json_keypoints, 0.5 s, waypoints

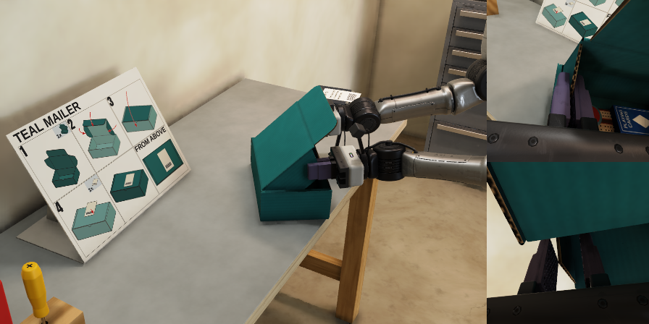R 497 -35 129, 96 28 -9, -28 96 2, 28. L 432 192 128, 95 30 -8, 31 -95 2, 2. Base. Camera 349 1280 778, 19 -84 -50, -98 -22 1
{"right": {"points": [382.7, -68.5, 139.3, 504.2, -58.4, 128.3, 490.7, -11.9, 129.0]}, "left": {"points": [317.6, 155.9, 138.2, 434.9, 181.7, 128.2, 428.1, 203.0, 127.8]}, "base": [0.0, 0.0, 0.000]}

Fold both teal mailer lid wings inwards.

{"right": {"points": [334.9, -85.9, 166.6, 454.2, -68.8, 145.0, 437.7, -23.4, 143.8]}, "left": {"points": [317.3, 155.3, 137.8, 434.3, 182.2, 127.6, 428.1, 201.3, 127.3]}, "base": [0.2, 0.0, 0.000]}
